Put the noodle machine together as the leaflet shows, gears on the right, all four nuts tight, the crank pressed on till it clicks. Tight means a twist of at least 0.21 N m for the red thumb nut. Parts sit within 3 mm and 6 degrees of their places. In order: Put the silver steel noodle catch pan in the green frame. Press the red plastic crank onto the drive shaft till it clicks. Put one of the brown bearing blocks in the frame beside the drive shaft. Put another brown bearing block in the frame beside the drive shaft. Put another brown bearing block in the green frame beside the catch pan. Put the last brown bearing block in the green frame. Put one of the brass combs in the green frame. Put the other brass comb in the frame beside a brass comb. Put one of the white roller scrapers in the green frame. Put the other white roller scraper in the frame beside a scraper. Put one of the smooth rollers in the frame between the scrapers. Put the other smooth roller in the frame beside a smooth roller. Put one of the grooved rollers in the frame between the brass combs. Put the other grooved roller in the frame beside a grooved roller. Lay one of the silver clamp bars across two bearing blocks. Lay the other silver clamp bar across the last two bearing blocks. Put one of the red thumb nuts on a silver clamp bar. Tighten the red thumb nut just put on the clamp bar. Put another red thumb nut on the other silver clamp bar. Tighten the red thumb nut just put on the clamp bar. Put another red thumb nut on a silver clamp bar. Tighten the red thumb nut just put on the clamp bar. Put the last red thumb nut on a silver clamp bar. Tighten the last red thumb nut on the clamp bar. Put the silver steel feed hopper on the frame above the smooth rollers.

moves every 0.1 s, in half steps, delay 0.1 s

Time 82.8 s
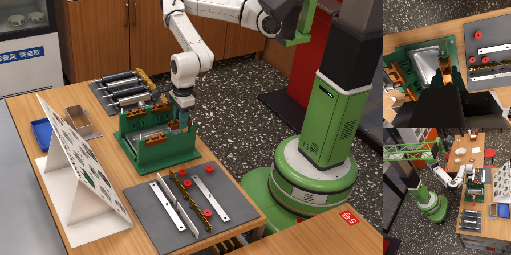C537 R510749578500600500548500412025e498671661

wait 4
R501498502
R500500500
R500502500500498500500
R500506500
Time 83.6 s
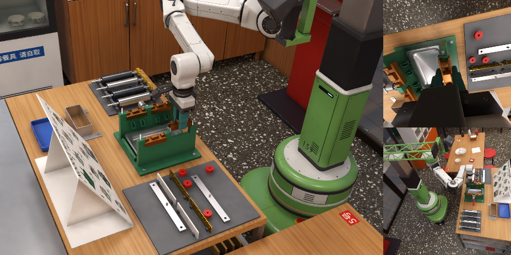C537 R510750578500600500548500412025e498671661

R500508500
R500506500
R499502498
R502500499
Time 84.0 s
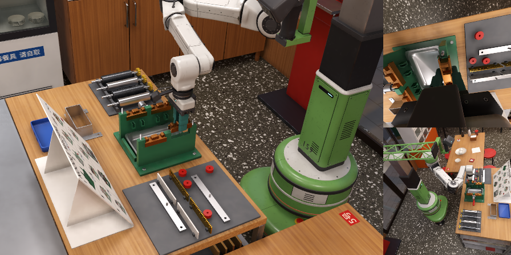C537 R510752578500600500548500412025e498673661

R503500501
R502500504
R500500504
R499500503
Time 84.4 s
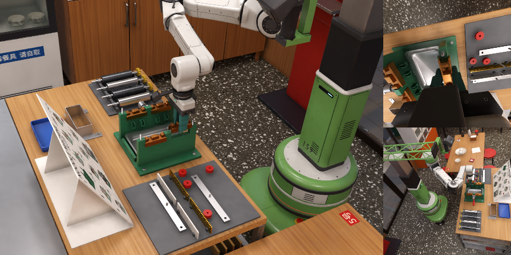C537 R510752578500600500548500412025e498673661

R497500499
R498500496
R500498496
R504498498
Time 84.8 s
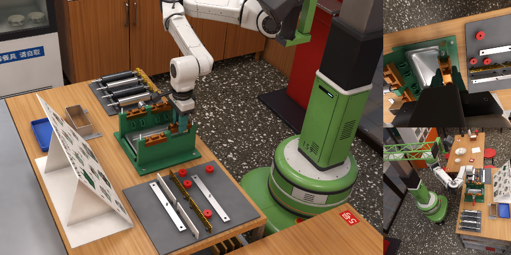C537 R510752578500600500548500412025e498673661

R504500500
R503504501
R500508500
R498508501
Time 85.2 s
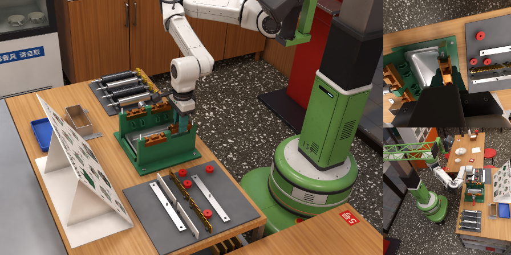C537 R510753578500600500548500412025e498674661

R500508500
R500508500
R500510500
R500508500
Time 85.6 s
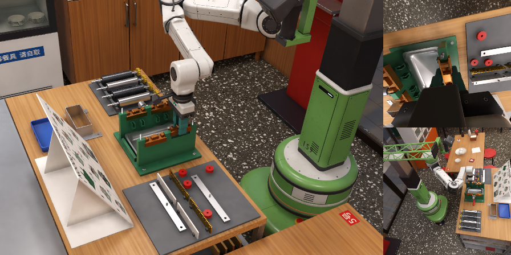C537 R510756578500600500548500412025e498676661

R500508500
R500508500
R501508502
R501508502
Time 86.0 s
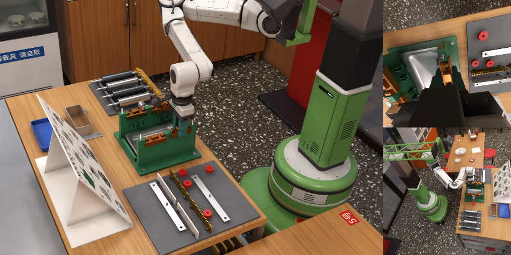C537 R510758578500600500548500412025e498677661

R500508500
hold
hold
R500500500500500500514
R500500500500500500511
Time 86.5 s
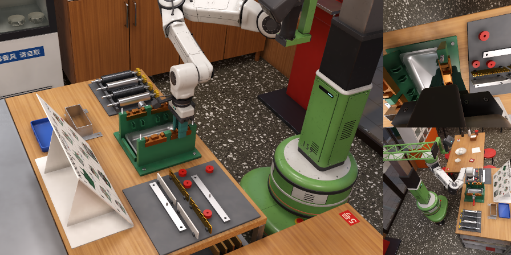C537 R510759578500600500548500412025e498678661

hold
hold
hold
R503488501
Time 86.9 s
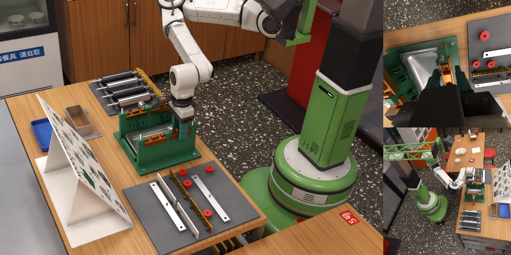C537 R510759578500600500548500413039e498678660

R502470499
R503446492500506500500
R505426479500514500500e493452486
R512428449500532500500
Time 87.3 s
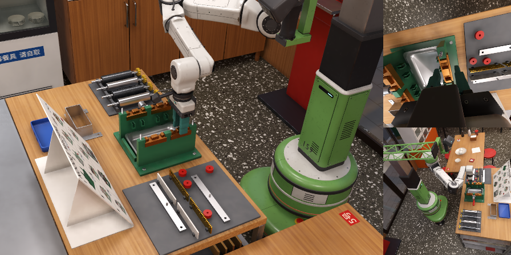C537 R510753578500600500547500412036e498675660

R521448413500552500500
R528470389500566500500e478494383
R532482383500572500500
R531488381500574500500
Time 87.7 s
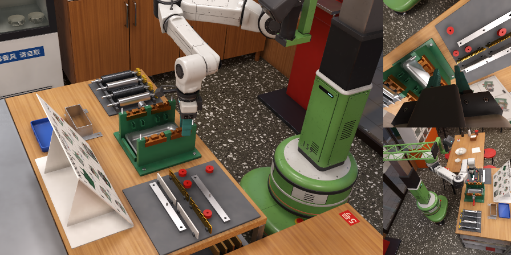C537 R515742559500600500509500400036e494670644

R529494382499574498500
R528500380500574500500e511510377
R529508382500574500500
R530518383498572501500
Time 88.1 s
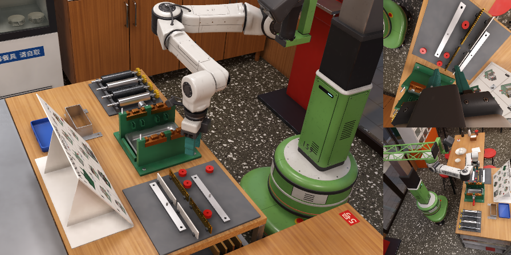C537 R520741533500600501456501410036e494672618

R529528386498570501500e536526390
R526546397498562501500e539530401
R521562413498554501500
R513572442498538501500
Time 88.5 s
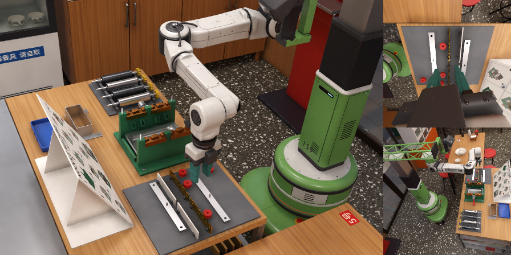C537 R526749510500600501420500441036e501677594

R506570468498520501500
R501558488498508501500
R500542496
R500526500
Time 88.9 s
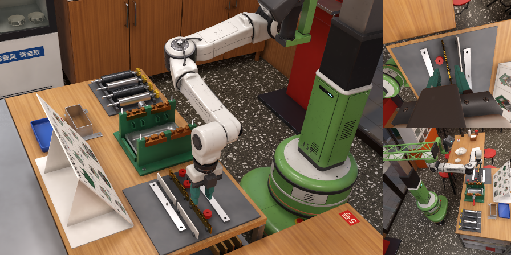C537 R528762504500600500412500453036e506686586

R499514503
R499506503
R500502500
hold
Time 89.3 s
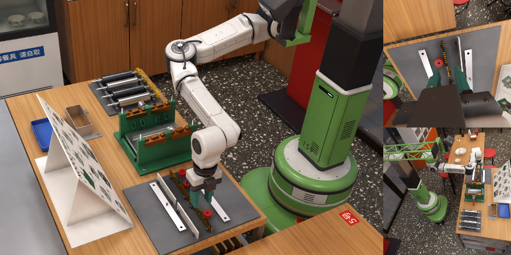C537 R528765504500600500412500453036e507689586

hold
R500498500500500500484
hold
hold
hold
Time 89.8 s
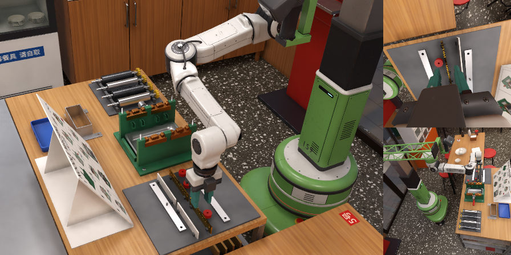C537 R528765504500600500412500453030e507689586

hold
hold
hold
R501512502e501498497
R503528501
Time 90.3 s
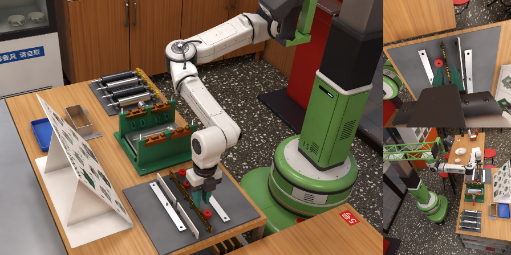C537 R528765504500600500412500453020e507689586

R503540501
R501548502
R501544502
R501534502
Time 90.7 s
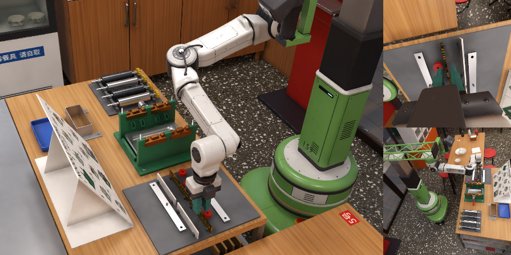C537 R528774504500600500412500453020e508693585

R500518500500498500500
hold
R500500500
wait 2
R500498500500500500480
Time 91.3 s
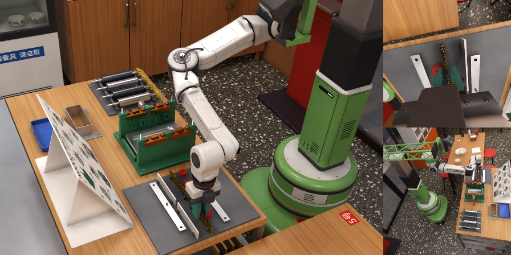C537 R528777504500600500412500452020e509696585

hold
hold
hold
hold
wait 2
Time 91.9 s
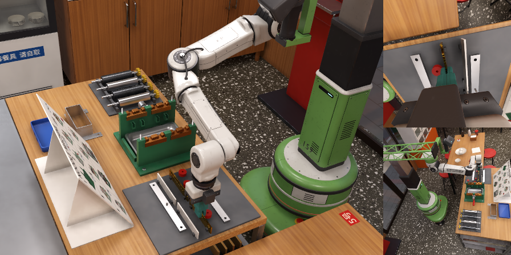C537 R528777504500600500412500452004e509695585

hold
R501494502
R500476500
R500452500e490470503
R499420503e484454508
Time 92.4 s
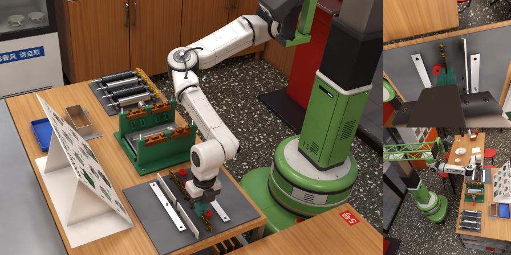C537 R528775504500600500412500452004e509695585

R495396512e477438516
R489384531e469436536
R481388555e463434555
R471404580e459440577
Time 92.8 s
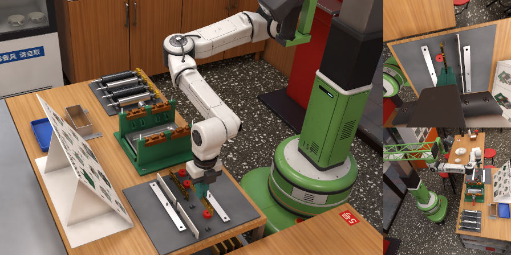C537 R527756507500600500412499452004e504683589

R465424599
R461444612
R458460620e470474621
R456476624e475480627
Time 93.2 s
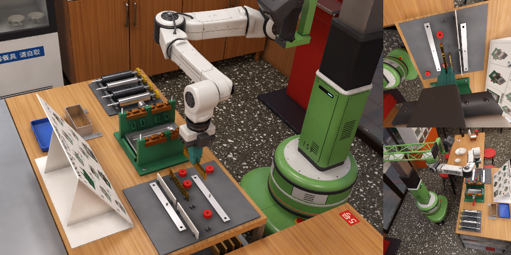C537 R520739526500600499412499452004e496673609

R454486625e487488633
R455498627e497496634
R457502626e507496636
R457506626e518496632
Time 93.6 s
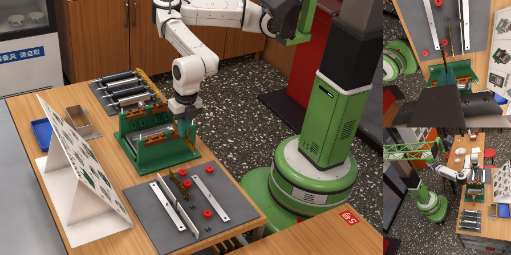C537 R512736549500600500412500452004e493670636

R457510626e528496629
R457518623502502499500e536502628
R461524612e539510611
R470534590
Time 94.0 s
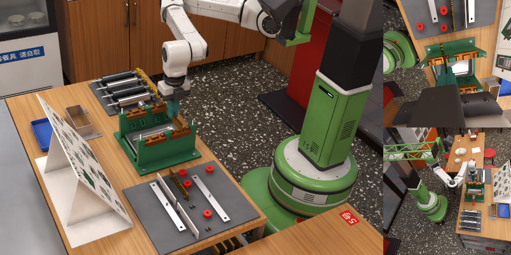C537 R502738578500600500412500452004e499670664

R477538566
R486538539
R493532517
R498522505
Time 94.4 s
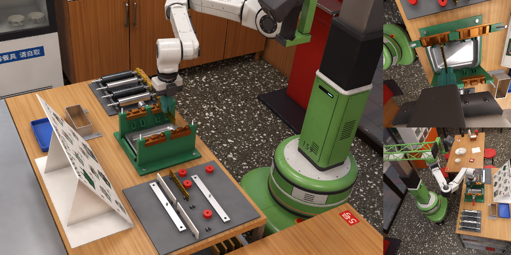C537 R497746593501600500412501452004e505675678

R501512502
hold
hold
hold
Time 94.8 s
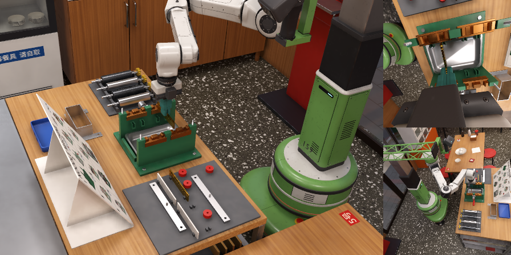C537 R497749594500600500412501453004e506677678

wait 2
R500500500
R497500499498498501500
R496502500
R496506502
R498510501e499498498
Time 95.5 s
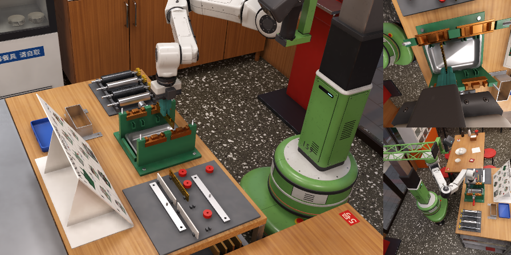C537 R496750594500600500412500452004e506677678

R500510500
R502508499
R502508499
R500510500
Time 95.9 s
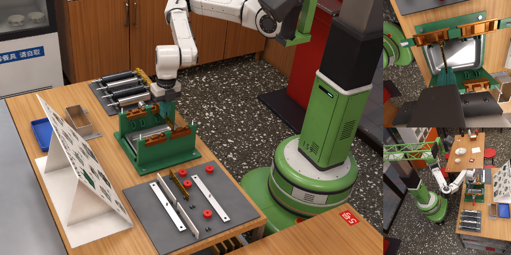C537 R496752594500600500412500452004e506678678

R500510500
R501510502
R501510502
R500510500
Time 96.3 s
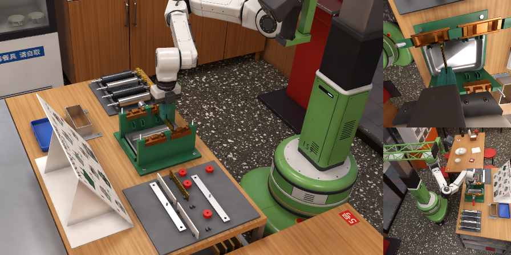C537 R496755594500600500412500452004e506679678

R500508500
R500508500
R500510500
R500510500
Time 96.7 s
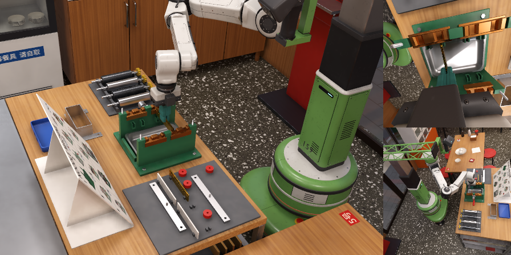C537 R496757594500600500412500452004e506681678

R502510499
R500510500
R500510500
R500508500
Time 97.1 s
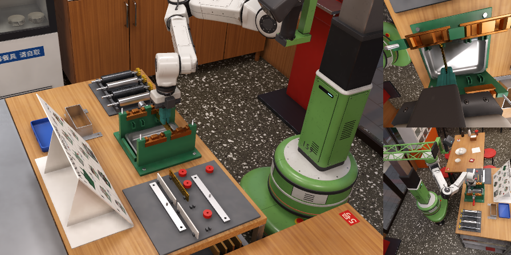C537 R496759594500600500412500452004e506682678

R502508499
R500510500
R500510500
R500508500
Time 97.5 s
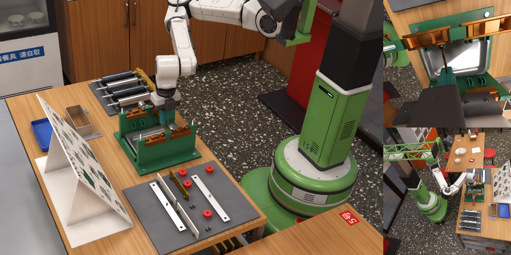C537 R496761594500600500412500452004e506684678

R500504500
hold
hold
R500502500500500500517
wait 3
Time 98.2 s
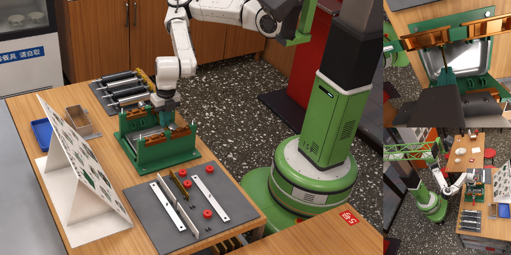C537 R496762594500600500412500452004e506685677

hold
hold
R500492500
R500476500
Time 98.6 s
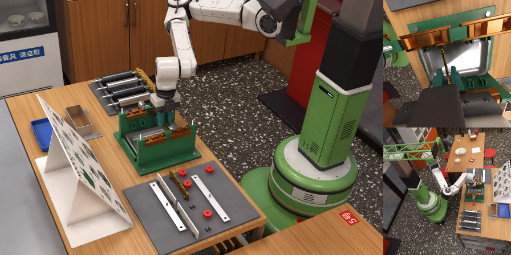C537 R496763594500600500412500452021e506685677

R501456497
R504430491
R509418473e484446477
R515426438
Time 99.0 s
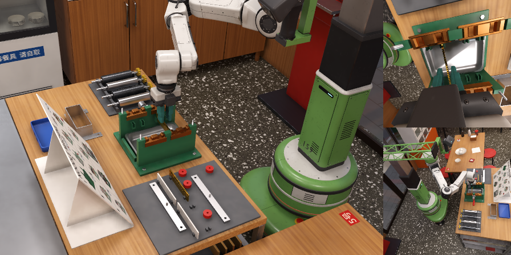C537 R496754593500600500412500452021e506680677

R525444404
R532466387
R532482383e462492378
R533496380
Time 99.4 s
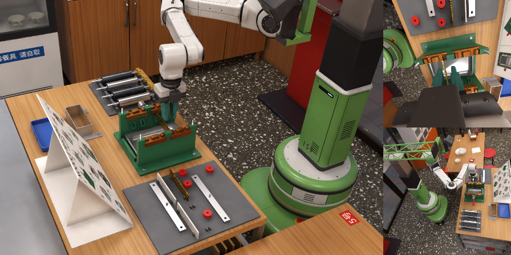C537 R500742579500600500412500452021e498674661

R532504378500502500500
R534518382
R531534390e500526381
R526556406e506532402
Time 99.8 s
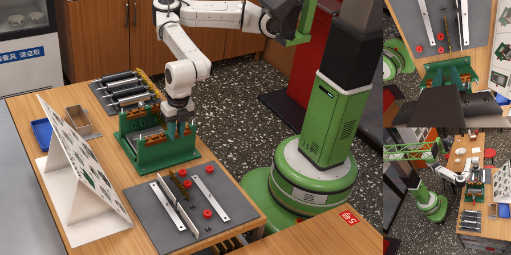C537 R507742550500600501412500453021e493675634

R519572427
R511576456
R505568479
R500552496
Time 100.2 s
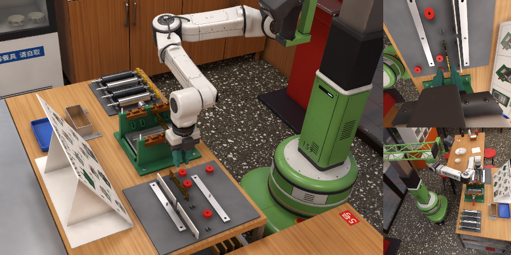C537 R512756534500600501412501453021e495684617

R500534500
R500520500
R500512500
hold
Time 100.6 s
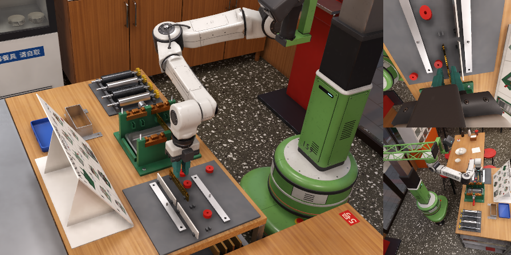C537 R512764533500600500412500453021e496689616

hold
R497514508
R494530514
R495544512e503518510
